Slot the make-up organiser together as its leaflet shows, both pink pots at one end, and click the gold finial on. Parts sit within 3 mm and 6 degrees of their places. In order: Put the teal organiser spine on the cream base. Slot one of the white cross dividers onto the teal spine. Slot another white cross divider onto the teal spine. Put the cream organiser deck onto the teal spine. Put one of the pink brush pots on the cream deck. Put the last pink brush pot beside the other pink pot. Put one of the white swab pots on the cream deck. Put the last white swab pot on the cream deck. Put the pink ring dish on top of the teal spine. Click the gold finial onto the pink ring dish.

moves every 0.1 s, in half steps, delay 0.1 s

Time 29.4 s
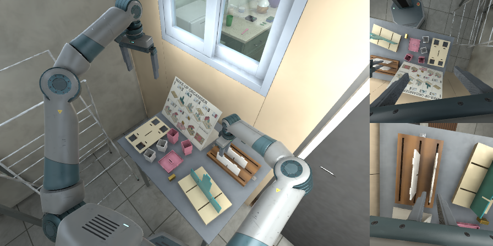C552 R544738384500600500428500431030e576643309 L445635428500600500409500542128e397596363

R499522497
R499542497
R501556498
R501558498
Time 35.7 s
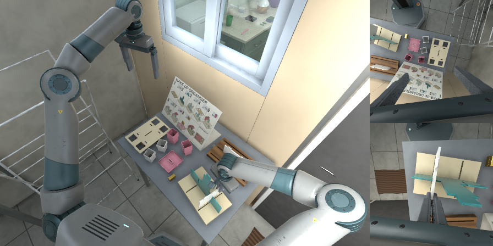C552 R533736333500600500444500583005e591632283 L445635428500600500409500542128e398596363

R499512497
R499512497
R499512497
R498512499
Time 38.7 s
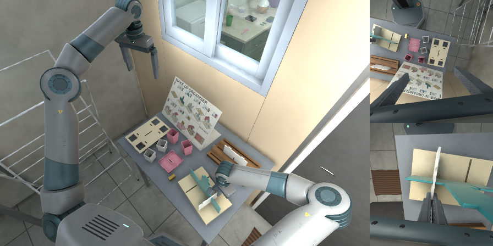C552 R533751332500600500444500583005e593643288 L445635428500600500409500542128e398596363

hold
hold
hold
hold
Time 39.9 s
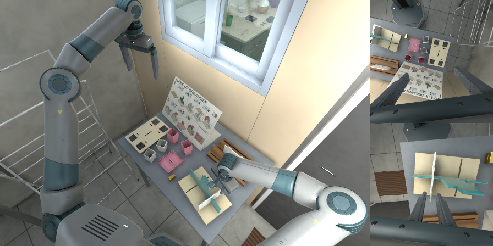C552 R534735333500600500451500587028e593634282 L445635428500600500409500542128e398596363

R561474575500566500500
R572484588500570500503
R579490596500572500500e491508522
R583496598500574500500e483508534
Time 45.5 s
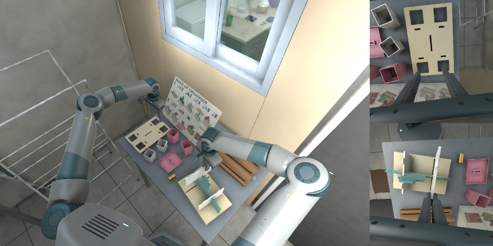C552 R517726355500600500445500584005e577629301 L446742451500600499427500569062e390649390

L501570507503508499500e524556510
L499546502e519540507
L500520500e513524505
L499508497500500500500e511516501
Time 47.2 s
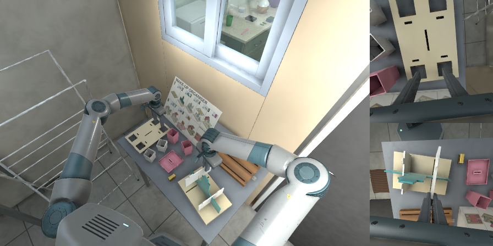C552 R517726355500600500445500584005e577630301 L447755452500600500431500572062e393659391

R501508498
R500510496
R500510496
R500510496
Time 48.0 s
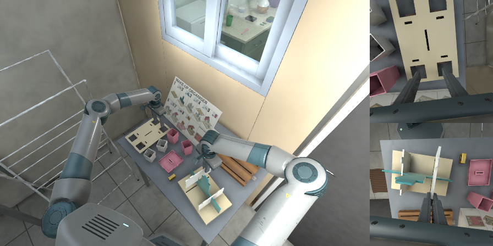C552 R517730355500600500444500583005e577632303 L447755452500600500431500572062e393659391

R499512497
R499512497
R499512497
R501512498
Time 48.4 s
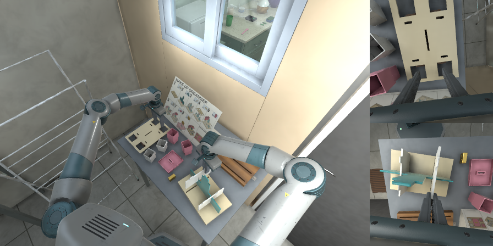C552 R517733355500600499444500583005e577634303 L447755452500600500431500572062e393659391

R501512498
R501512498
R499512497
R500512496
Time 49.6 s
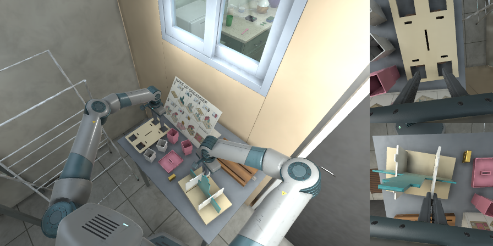C552 R517740355500600500444500583005e577638305 L447755452500600500431500572062e393659391

R499512497
R499512497
R499512497e497506505
R499512497
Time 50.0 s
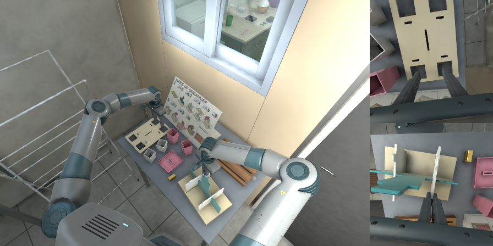C552 R517743355500600500444500583005e577640306 L447755452500600500431500572062e393659391

R502510496
R502512496
R502512496
R499512497
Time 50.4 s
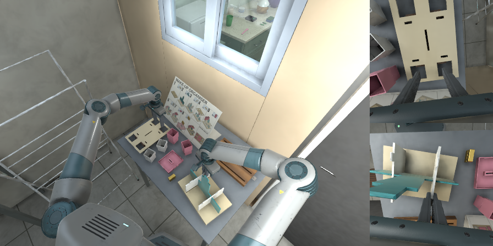C552 R517745355500600500444500583005e577640307 L447755452500600500431500572062e393659391

R499512497
R499512497
R499512497
R501512498
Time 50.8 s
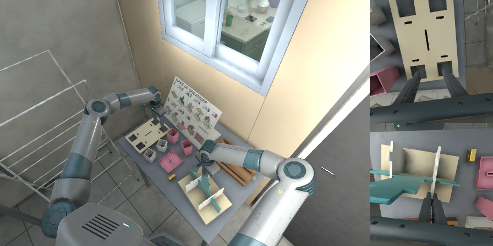C552 R517748355500600500444500583005e577642307 L447755452500600500431500572062e393659391

R500514496
R499496497
R499488497
hold
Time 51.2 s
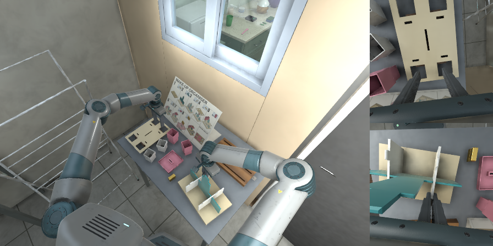C552 R517750355500600500444500583005e577644308 L447755452500600500431500572062e393659391

hold
hold
hold
R499490497
R497482496
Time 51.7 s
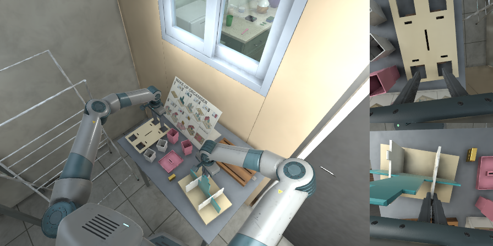C552 R517748355500600500444500583005e577643307 L447755452500600500431500572062e393659391

hold
R499490497
hold
hold
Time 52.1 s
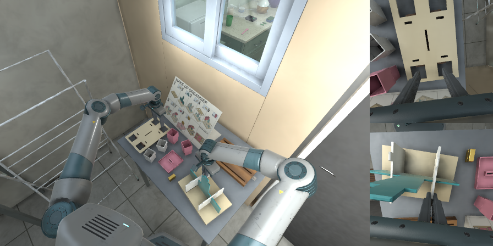C552 R517746355500600500444500583005e577642307 L447755452500600500431500572062e393659391

R499500497501500503500
R499504497
R499506497
R499510497
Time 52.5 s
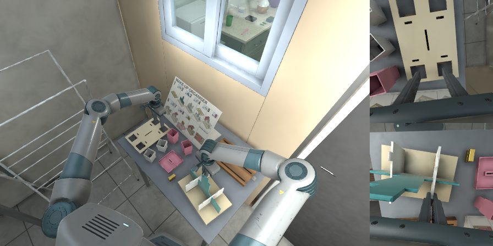C552 R517746355499600500444499583005e577642307 L447755452500600500431500572062e393659391

R499512497
R499512497
R499512497
R499514497
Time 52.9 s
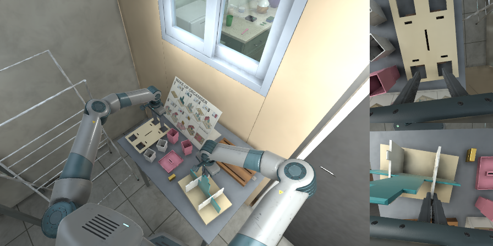C552 R517748356499600499444500583005e578643307 L447755452500600500431500572062e393659391

R499496497
hold
hold
hold
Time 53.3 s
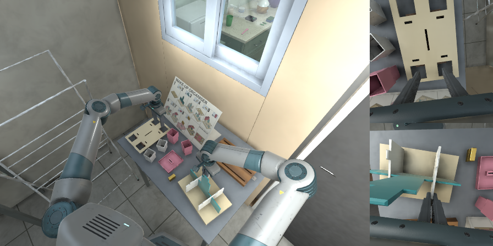C552 R518748356499600500444499583005e578644307 L447755452500600500431500572062e393659391

hold
R499498497499500502500
hold
R499502497500500500500
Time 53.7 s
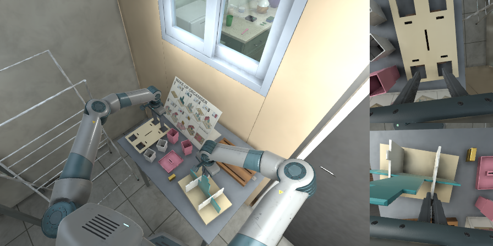C552 R517748356499600500444500583005e577643307 L447755452500600500431500572062e393659391

R499506497
R499510497
R499514497
R499498497500500500500
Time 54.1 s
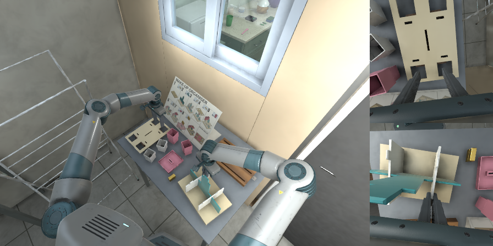C552 R518749356498600499444500583005e578644307 L447755452500600500431500572062e393659391

R499494497501500498500
R497494496
hold
hold
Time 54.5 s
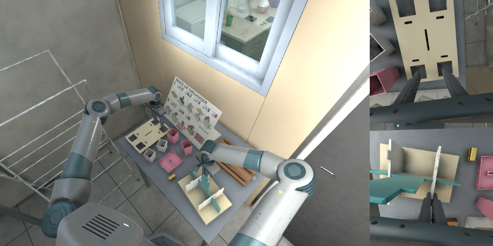C552 R518748356500600499444500583005e577644307 L447755452500600500431500572062e393659391

hold
R499498497502500501500
R499500497503500499500
R499502497
R501508498
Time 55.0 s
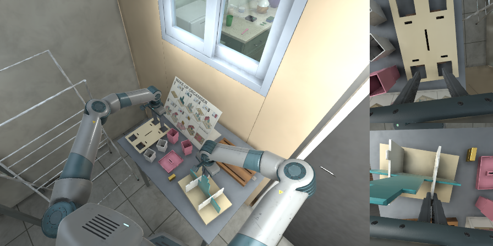C552 R518748356500600500444500583005e577644307 L447755452500600500431500572062e393659391

R501512498501500498500
R499518497
R499514497
hold
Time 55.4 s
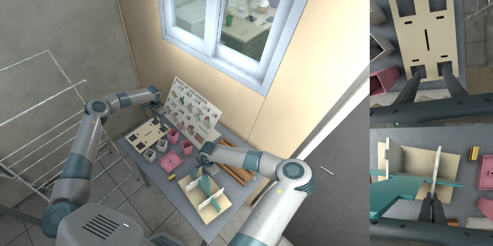C552 R518751356501600500444500583005e577645308 L447755452500600500431500572062e393659391

hold
R501502498
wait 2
R501498498
hold
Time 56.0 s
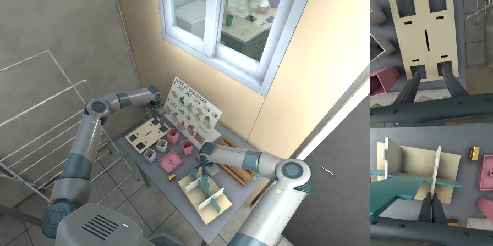C552 R517751356501600501444500583005e577645308 L447755452500600500431500572062e393659391

hold
hold
hold
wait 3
R499498497500500500523 L501512498
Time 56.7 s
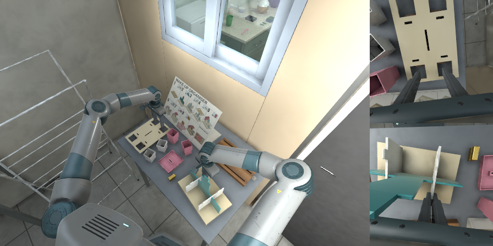C552 R518751356501600500444500583005e577645308 L447755452500600500431500572062e393659391

L500526500
L501544498
R501496498 L499552497
R501486498 L499544497
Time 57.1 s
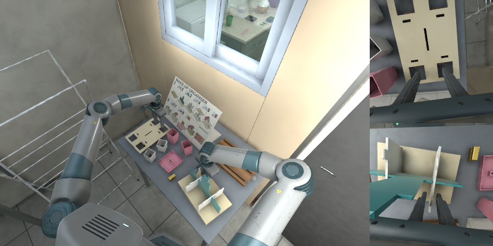C552 R517751356501600500444500583028e577645308 L447759452500600499430500572062e394662392

R501472498 L499530497
R499444497 L502514496
R500424496
R502422496
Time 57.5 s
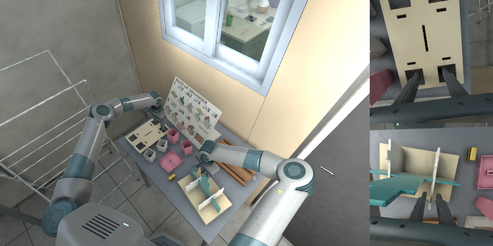C552 R517747356500600500444500583028e577643307 L447766452500600500431500572062e395667392

R501440498
R501466498
hold
hold
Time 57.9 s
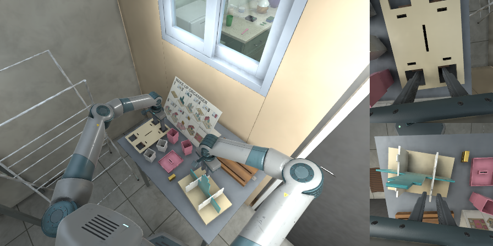C552 R518736356501600501444500583028e578637304 L447766452500600500431500572062e395667392

L499496497500500500460
L499496497500500500460
L499496497500500500460
L500498496500500500490
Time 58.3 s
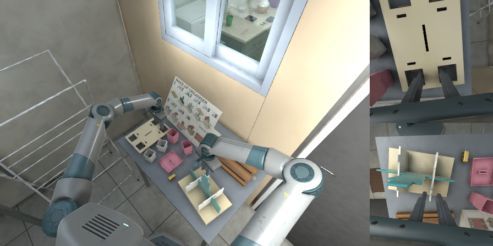C552 R518735356500600500444500583028e578637304 L447766452500600500431500572038e395667392

L500496496500500500490
L500496496500500500490
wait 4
R507488499e499492497 L501482498
R520480505 L501464498
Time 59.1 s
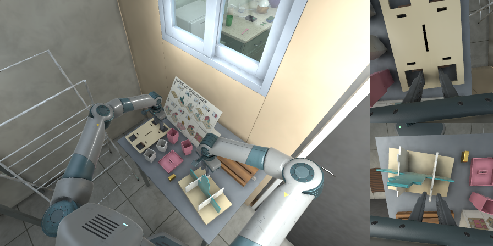C552 R518735356501600500444500583028e578637304 L447766452500600500431500572038e394667392

R552474517 L501428494500496500500e503458499
R582478528 L504396488500490500500
R610488540 L513374473499480502500
R627500546 L523372454499472502500e484436492
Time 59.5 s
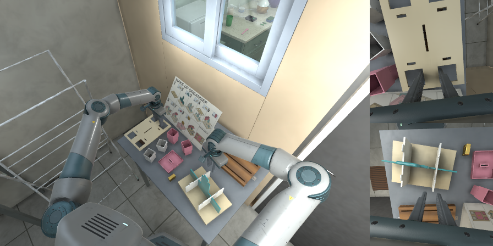C552 R527731360500600500444500583028e581635300 L447753452501600500428500569038e392660391

R636510550 L540386429499464502500
R635518552 L553400408499458502500
R631526550e517538493 L562412390497456501500
R622530546 L567420381497456501500
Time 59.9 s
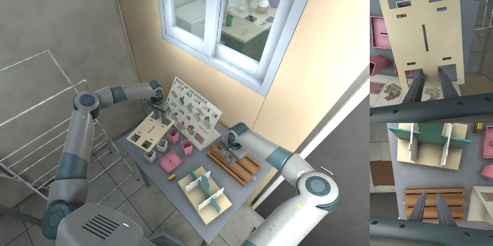C552 R551734369500600500444500583028e587641295 L455734440500600501414500551038e388647389

R604534539 L568424378497458501500e525432481
R581536530 L568428378497458501500e530434480
R551532519 L568428378496458500500e540434478
R527526509 L567430375496458500500e546436476
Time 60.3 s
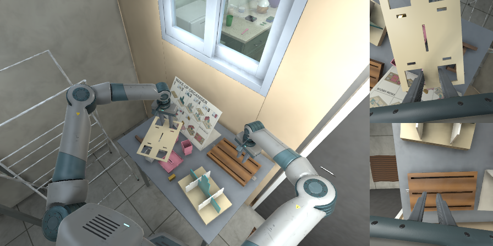C552 R568740375499600500444500583028e589648295 L467721419500600501404500527038e389633386

R510516503 L567432375497458501500e551438474
L570436374497458501500e557438471
L572440375497460501500e564440467
L572448375498460499500e567442464
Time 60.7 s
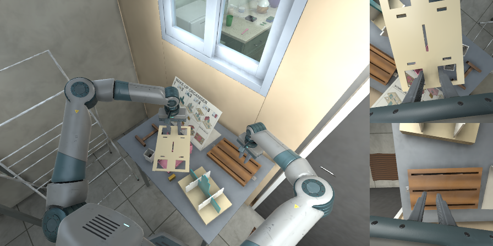C552 R571743376500600500444500583028e589650296 L479710398500600501400500501038e397621380

L573468373498458499500e574450464
L572488371498454499500e581458463
L572506371496452498500e591466461
L569514376496450498500e592472459
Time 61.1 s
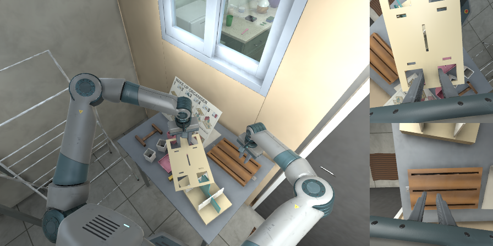C552 R571743376500600500444500583028e589650296 L491705376500600501403500474038e409610373

L558520397496454498500e583480464
L542524421496458498500
L524524452498470499500
L510522476498482499500
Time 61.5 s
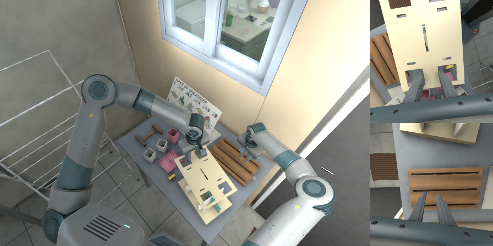C552 R571743376500600500444500583028e589650296 L501709359500600500414500449038e424604365

L502514492
L498506499
hold
L496498498499500497500
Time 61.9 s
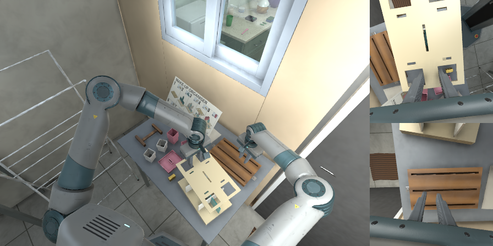C552 R571743377500600500444500583028e589650296 L502712357500600500417500444038e427605364

hold
hold
hold
hold
R496496500
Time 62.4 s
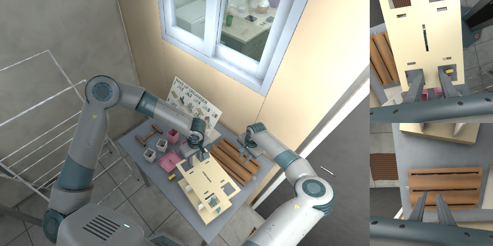C552 R571743376500600500444500583028e589650296 L502712357500600500417500444038e427605364

R495496502 L496498500
hold
hold
hold
hold
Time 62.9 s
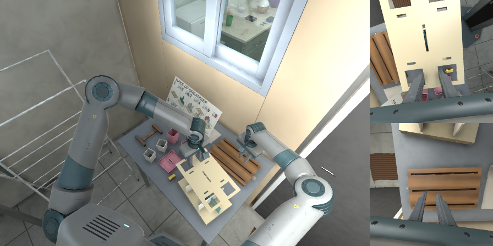C552 R571743377500600500444500583028e588650297 L502712357500600500417500444038e426605364

hold
L498500499498500499500
L497504501
L497508501
L497510501
L496510498
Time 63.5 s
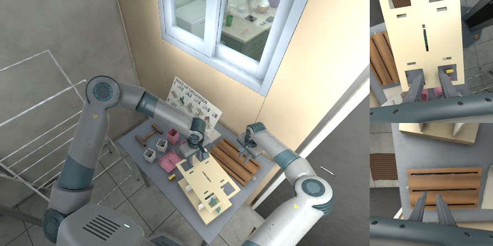C552 R571743377500600500444500583028e588650297 L502713358500600499417500444038e427605365

L497510496
L497512496
L498512499
L498512499
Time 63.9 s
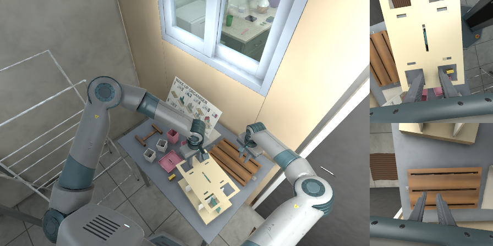C552 R571743377500600500444500583028e588650297 L502715358500600500417500444038e427606365

L498510499
L496510498
L496510498
L496512498
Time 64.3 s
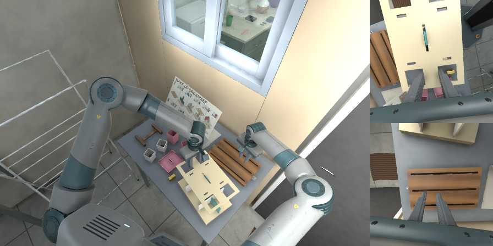C552 R571743377500600500444500583028e588650297 L502718358500600499417500444038e428608366

L498512499
L498512499
L498512499
L496512498
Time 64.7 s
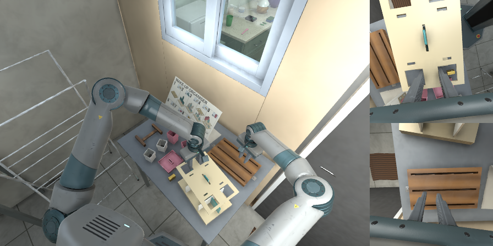C552 R571743377500600500444500583028e588650297 L502720358500600499417500444038e429609367

L497510496
L497510496
hold
hold
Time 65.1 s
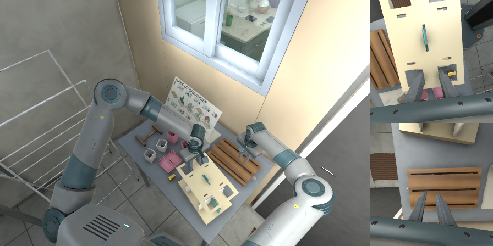C552 R571743377500600500444500583028e588650297 L502723358500600499417500444038e430610367

hold
hold
L498508499
L498522499e513514505
L498538499
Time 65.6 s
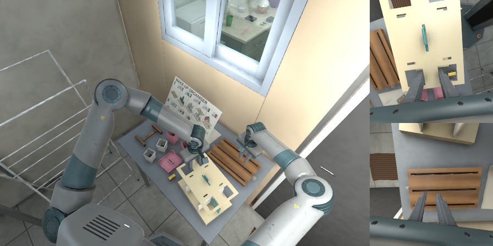C552 R571743377500600500444500583028e588650297 L502724358500600500417500444038e430611367

L498548499
L496552498
L496554498
L496552498
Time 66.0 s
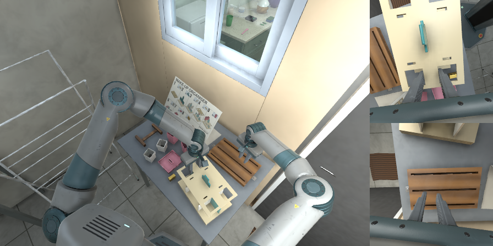C552 R571743377500600500444500583028e588650297 L502732358500600499417500444038e434614368

L496548498
L496536498
L496522498
L496510498
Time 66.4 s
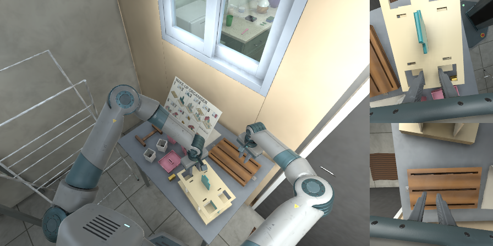C552 R571743377500600500444500583028e588650297 L502741358500600499417500444038e437619370

hold
hold
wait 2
L498500499
L498502499
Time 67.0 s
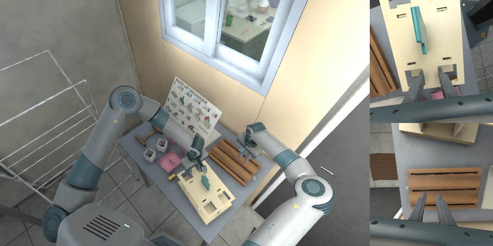C552 R571743377500600500444500583028e588650297 L502742358500600499417500444038e438620370

L499506497
L497510496
L497512496
L496512498
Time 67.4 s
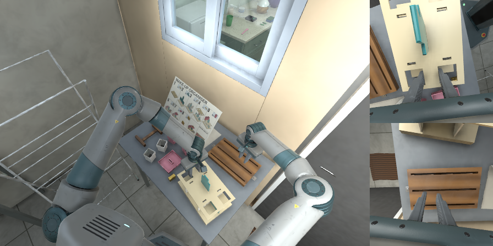C552 R571743377500600500444500583028e588650297 L502744358500600499417500444038e438621370

L498512499e509510500
L498512499e509510500
L498508499e506510501
Le502512505
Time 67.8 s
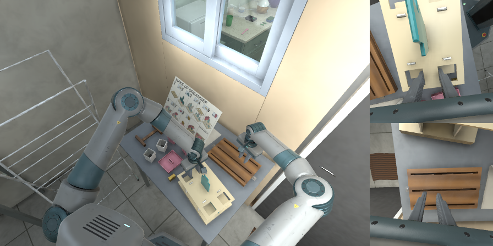C552 R571743377500600500444500583028e588650297 L502747358500600499417500444038e440622370

L496498498
hold
hold
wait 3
L496498498500500500517
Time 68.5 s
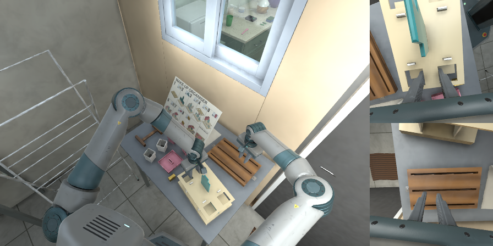C552 R571743377500600500444500583028e588650297 L502747358500600500417500444038e440622370

hold
hold
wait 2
L498488499
L498472499
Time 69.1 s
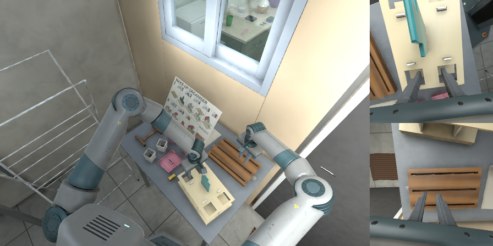C552 R571743377500600500444500583028e588650297 L502747358500600500417500444055e440622370

L497450501
L496434504500502500503
L488436532500506500500
L482450567500510500506
